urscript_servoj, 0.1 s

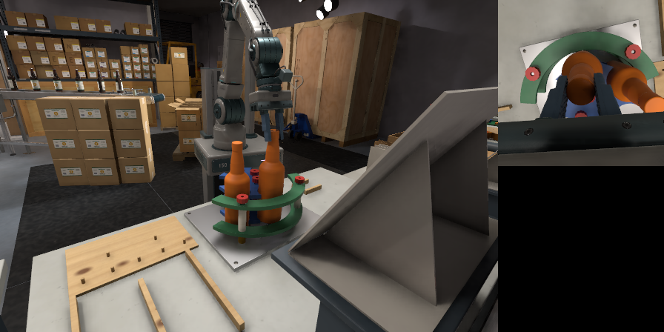R joints -11 6 -15 119 6 41 -15, 501 -15 300, 25 3 -97, 12 -99 0, 30. Torso joints 562. Base. Camera 1098 -338 470, -86 36 -36, 38 93 2
servoj([-0.1935, 0.1007, -0.2650, 2.0738, 0.1092, 0.7200, -0.2567])
rq_move(186)
set_torso([0.562])
set_base([0.000, 0.000, 0.0000])

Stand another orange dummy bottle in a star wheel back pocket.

servoj([-0.1916, 0.1203, -0.2627, 2.0988, 0.1085, 0.6779, -0.2587])
rq_move(210)
set_base([0.000, 0.000, -0.0001])
